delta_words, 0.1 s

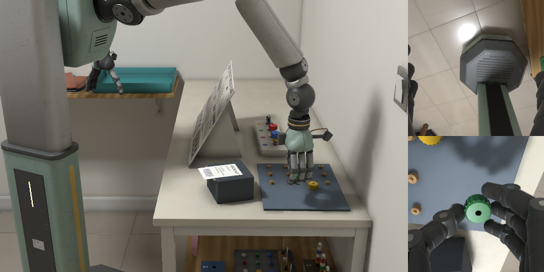R 253 638 1293, 0 100 0, 20 0 -98, 24, tips 0 -20 144, 23 15 145, 0 22 148, -23 15 145. L -408 588 2005, 0 100 0, 90 0 -44, 126, tips 0 76 145, 23 -74 147, 0 -74 147, -23 -74 147. Base. Camera 721, 0 37 93, 100 1 0

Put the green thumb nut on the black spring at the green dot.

R up 4 tipaway 0 close 15t500506498i500499500m500490497r500501500 L up 5 tipaway 0 B500500500
